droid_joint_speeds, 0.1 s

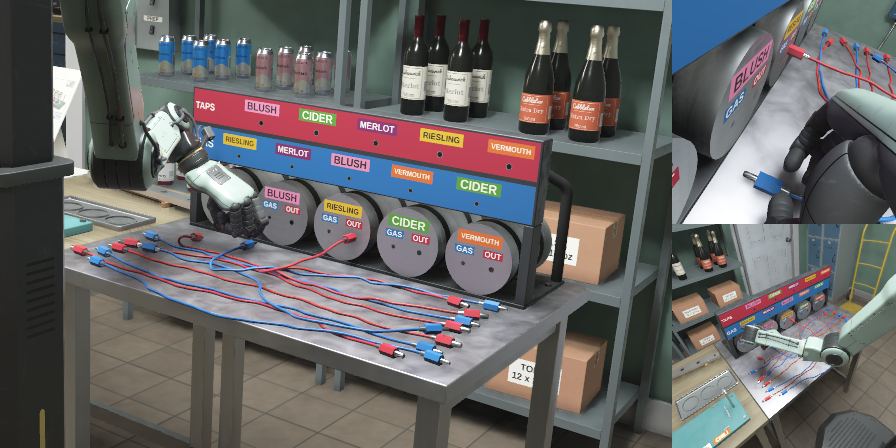R joints -31 24 73 -41 -102 121, 627 155 28, 29 -1 -96, -1 -100 0, 12, tips 22 34 129, 23 79 131, 8 52 90, -13 48 79. Torso joints 704. Base. Camera -859 -987 558, 82 51 -25, 54 -84 7

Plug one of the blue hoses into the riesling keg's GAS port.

[0.05, 0.00, -0.19, 0.01, 0.18, 0.08, 0.89, 0.000, 0.000, 0.000, 0.000, 0.000, 0.000, 0.000, 0.000, 0.000, 0.000, 0.000, 0.000, 0.000, 0.000, 0.000, 0.00]
